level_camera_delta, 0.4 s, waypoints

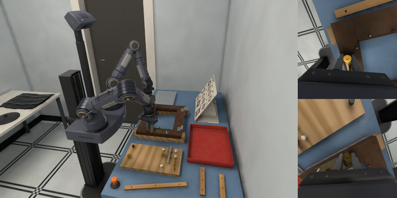R -35 818 1145, 0 100 0, -79 0 62, 25. L -43 818 1467, 0 100 0, 84 0 -54, 24. Base. Camera 907, -2 45 89, 100 5 0

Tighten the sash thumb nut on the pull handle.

R500500500500500500492 L500499499500500500515 B500500500
